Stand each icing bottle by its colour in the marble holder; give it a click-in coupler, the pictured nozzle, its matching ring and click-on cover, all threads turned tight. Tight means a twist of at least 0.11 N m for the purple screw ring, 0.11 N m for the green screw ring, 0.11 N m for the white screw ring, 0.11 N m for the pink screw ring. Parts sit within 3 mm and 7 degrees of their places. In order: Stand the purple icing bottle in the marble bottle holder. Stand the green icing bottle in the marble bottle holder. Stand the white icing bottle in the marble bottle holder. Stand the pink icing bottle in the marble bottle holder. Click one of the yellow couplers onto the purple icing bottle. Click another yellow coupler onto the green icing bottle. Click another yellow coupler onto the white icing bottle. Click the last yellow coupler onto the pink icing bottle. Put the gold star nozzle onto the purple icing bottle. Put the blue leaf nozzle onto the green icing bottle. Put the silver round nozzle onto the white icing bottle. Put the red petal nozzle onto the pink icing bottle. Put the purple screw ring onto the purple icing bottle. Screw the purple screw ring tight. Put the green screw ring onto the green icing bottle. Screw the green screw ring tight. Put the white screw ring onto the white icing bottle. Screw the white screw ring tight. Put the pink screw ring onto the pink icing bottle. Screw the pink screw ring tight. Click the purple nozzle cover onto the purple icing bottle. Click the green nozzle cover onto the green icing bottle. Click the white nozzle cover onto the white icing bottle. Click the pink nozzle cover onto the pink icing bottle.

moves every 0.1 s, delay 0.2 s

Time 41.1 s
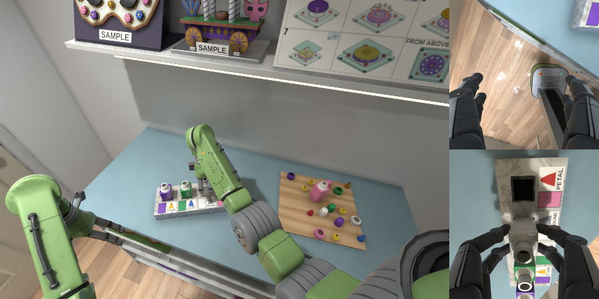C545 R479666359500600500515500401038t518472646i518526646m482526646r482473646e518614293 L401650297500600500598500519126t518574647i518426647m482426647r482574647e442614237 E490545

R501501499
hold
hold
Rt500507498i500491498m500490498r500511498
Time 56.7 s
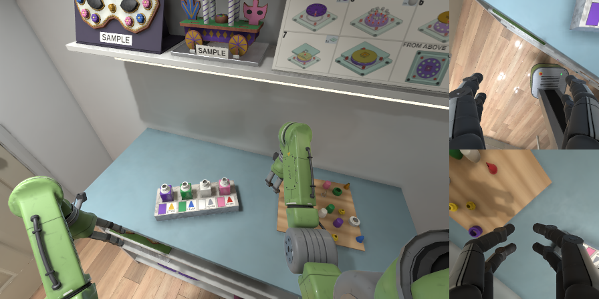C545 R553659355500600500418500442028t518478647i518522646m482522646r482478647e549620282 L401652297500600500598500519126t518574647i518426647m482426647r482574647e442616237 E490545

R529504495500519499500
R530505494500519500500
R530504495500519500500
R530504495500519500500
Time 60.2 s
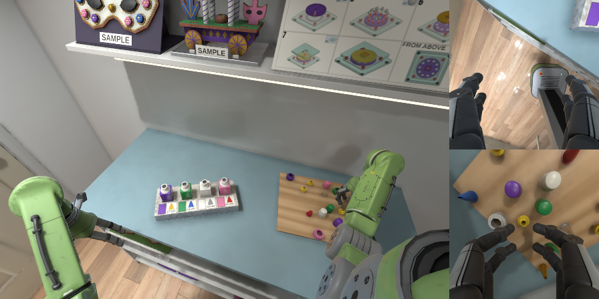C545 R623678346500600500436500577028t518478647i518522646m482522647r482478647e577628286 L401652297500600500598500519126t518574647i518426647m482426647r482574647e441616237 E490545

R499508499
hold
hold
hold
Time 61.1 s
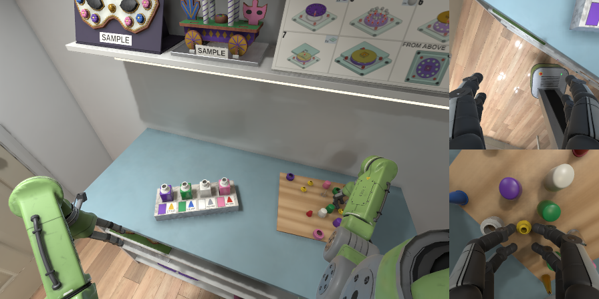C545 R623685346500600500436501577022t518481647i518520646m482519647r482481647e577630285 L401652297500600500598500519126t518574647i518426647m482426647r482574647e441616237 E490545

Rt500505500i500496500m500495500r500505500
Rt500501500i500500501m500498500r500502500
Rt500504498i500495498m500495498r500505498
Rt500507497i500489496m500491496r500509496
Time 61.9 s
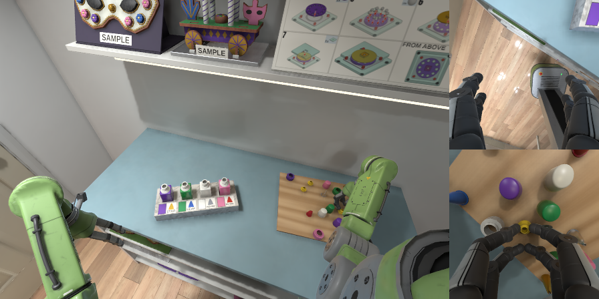C545 R623685346500600500436500577011t518488646i518515646m482507644r482494644e577630285 L401652297500600500598500519126t518574647i518426647m482426647r482574647e441616237 E490545

R495463499
R485464500
R470473501500499501500
R456482503500498501500
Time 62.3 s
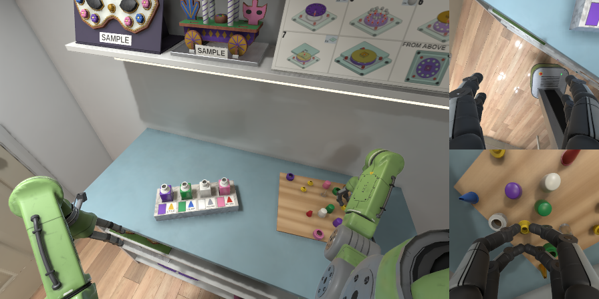C545 R622675346501600500436500577011t518488646i518515646m482506643r482494644e577628285 L401651297500600500598500519126t518574647i518426647m482426647r482574647e441616237 E490545

R449488503500498500500
R445491503500497500500
R444492503
R444491504500497501500
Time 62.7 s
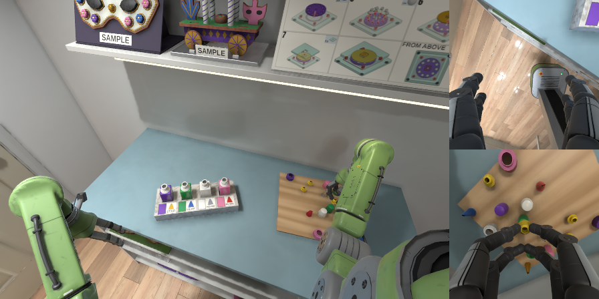C545 R606666347501600501435500576011t518488646i518515646m482506643r482494644e569628284 L401652297500600500598500519126t518574647i518426647m482426647r482574647e441616237 E490545

R444491504500497501500
R445492503499497501500
R445493503499497501500
R444492503500497501500
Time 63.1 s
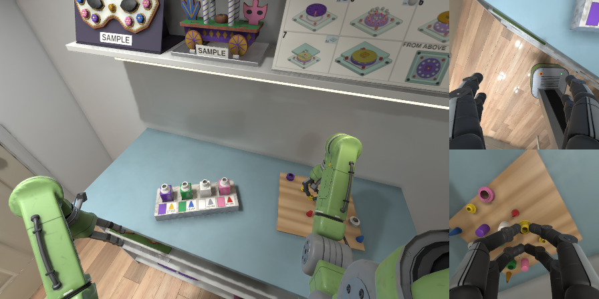C545 R583662349501600501432500573011t518488646i518515646m482506643r482494644e559628280 L401652297500600500598500519126t518574647i518426647m482426647r482574647e442616237 E490545

R445491503
R446491503500498501500
R446492503500497501500
R445492503500497501500
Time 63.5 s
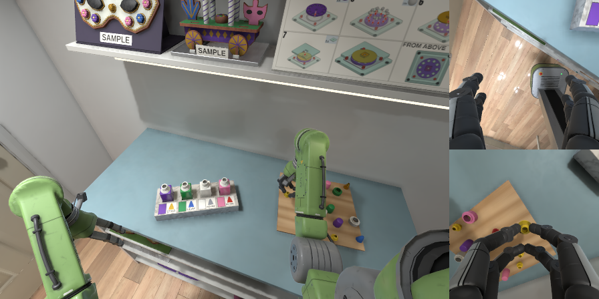C545 R559659350501600501429500571011t518488646i518515646m482506643r482494644e550625278 L401652297500600500598500519126t518574647i518426647m482426647r482574647e442616237 E490545

R446491503500497500500
R446491504500497500500
R446492503500497501500
R446491503500497501500
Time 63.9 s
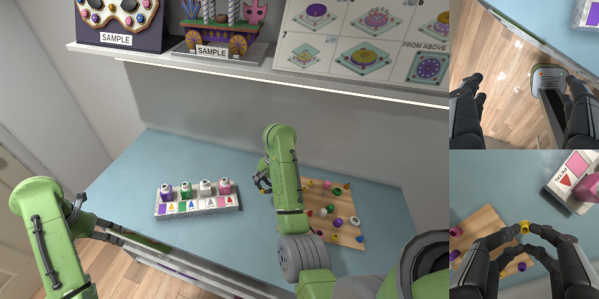C545 R535656351501600500426500568011t518488646i518515646m482506643r482494644e543621280 L401652297500600500598500519126t518574647i518426647m482426647r482574647e442616238 E490545

R447491503500497501500
R447491503501497501500
R447492503501497501500
R446492503500497501500
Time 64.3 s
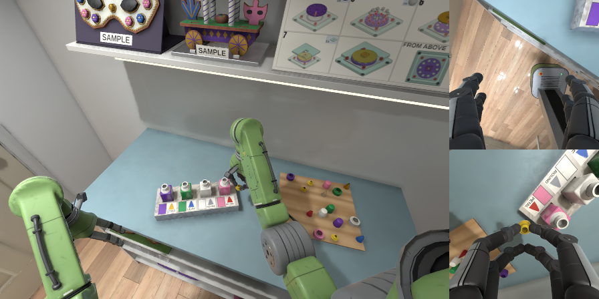C545 R512652353501600500423501564011t518488646i518515646m482506643r482494644e534617284 L401652297500600500598500519126t518574647i518426647m482426647r482574647e442616237 E490545

R446492503500497501500
R446492503
R447494503501498501500
R447496504501497501500
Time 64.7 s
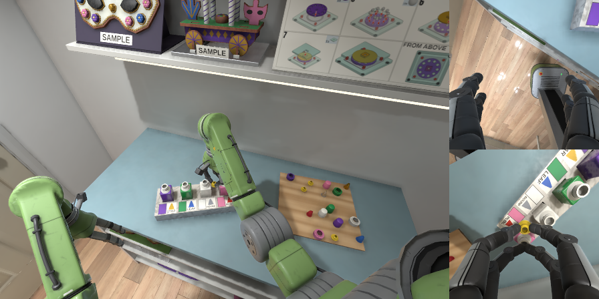C545 R488649354501600500421501561011t518488646i518515646m482506643r482494644e522614291 L401652297500600500598500519126t518574647i518426647m482426647r482574647e442616237 E490545

R446496504500497501500
R447496504500497501500
R449496503501497501500
R455501502
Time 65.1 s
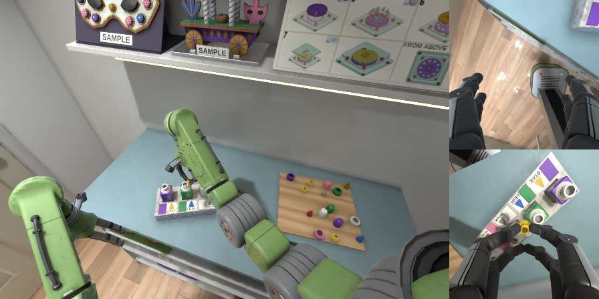C545 R465648356501600500419501558011t518488646i518515646m482506643r482494644e508610297 L401652297500600500598500519126t518574647i518426647m482426647r482574647e442616237 E490545

R464507502501499502500
R476512502501499502500
R488513502
R496511501
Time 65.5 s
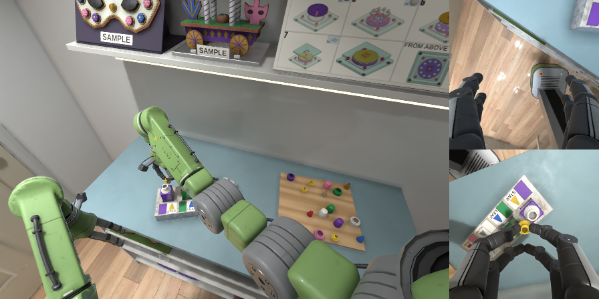C545 R445649356501600500417501556011t518488646i518515646m482506644r482494644e496601300 L402652297500600500598500519126t518574647i518426647m482426647r482574647e443616237 E490545

R501506500
hold
hold
hold
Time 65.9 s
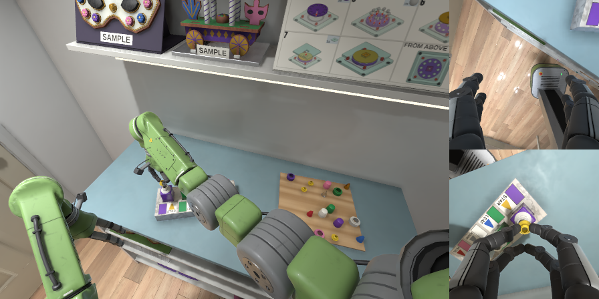C545 R441653357500600500417500555011t518488646i518515646m482506644r482494644e494598301 L402652297500600500598500519126t518574647i518426647m482426647r482574647e443616237 E490545

hold
hold
R503499499
R504499499
hold
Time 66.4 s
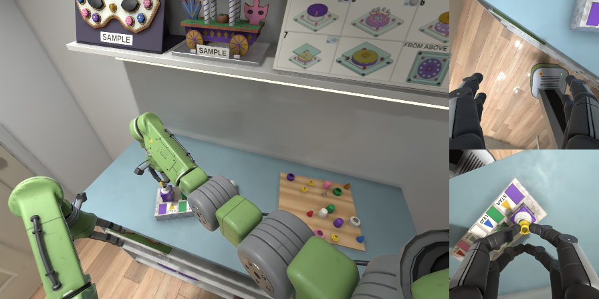C545 R441653357500600500417500555011t518488646i518515646m482506644r482494644e494599301 L402652297500600500598500519126t518574647i518426647m482426647r482574647e443616237 E490545

hold
hold
R502501498499500501500
R503504498499500502500
R503507498
